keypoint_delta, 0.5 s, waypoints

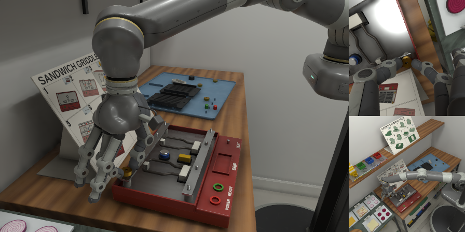R -96 354 496, 0 100 0, -67 0 -74, 18, tips 0 -22 175, 30 100 174, 0 20 178, -30 96 176. Base. Camera 1301, 1 42 91, 100 -3 0

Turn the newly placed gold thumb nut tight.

R500500501518500489483500510t500495500i500502498m500505500r500504498 B500500500
